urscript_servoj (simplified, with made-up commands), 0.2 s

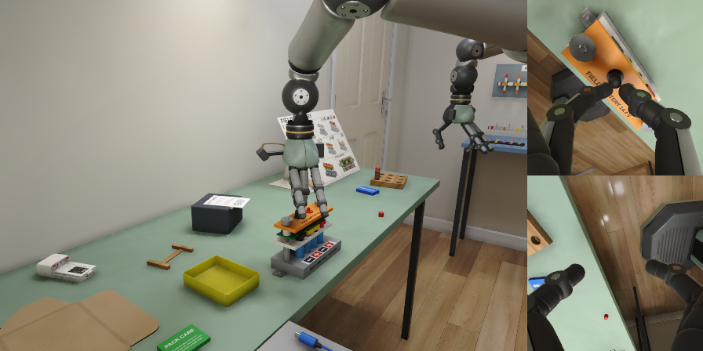R joints 119 59 -125 120 -75 7 -32, 446 -322 177, 0 -1 -100, -100 1 0, 62, tips 0 -41 138, 23 102 129, 0 39 140, -23 101 131. L joints 116 59 -129 106 -71 8 -77, 490 379 146, -1 -1 -100, 86 -50 0, 5, tips 0 13 145, 23 -102 130, 0 -10 147, -23 -101 130. Torso joints 741. Base. Camera -48 949 428, 73 -63 -27, -66 -75 -1
right: servoj([2.0804, 1.0326, -2.1803, 2.0979, -1.3064, 0.1297, -0.5510])
right: rq_move(130)
right: set_thumb([0.000, -0.041, 0.138])
right: set_index([0.023, 0.102, 0.129])
right: set_middle([0.000, 0.039, 0.140])
right: set_ring([-0.023, 0.101, 0.131])
left: servoj([2.0188, 1.0338, -2.2470, 1.8430, -1.2382, 0.1476, -1.3431])
left: rq_move(244)
left: set_thumb([0.000, 0.013, 0.145])
left: set_index([0.023, -0.102, 0.130])
left: set_middle([0.000, -0.010, 0.147])
left: set_ring([-0.023, -0.101, 0.130])
set_torso([0.741])
set_base([0.000, 0.000, 0.0000])

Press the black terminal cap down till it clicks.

right: rq_move(129)
right: set_ring([-0.023, 0.103, 0.128])
left: rq_move(255)
left: set_thumb([0.000, 0.008, 0.145])
left: set_index([0.023, -0.102, 0.129])
left: set_middle([0.000, -0.005, 0.147])
left: set_ring([-0.023, -0.102, 0.130])
set_base([0.000, 0.000, -0.0001])
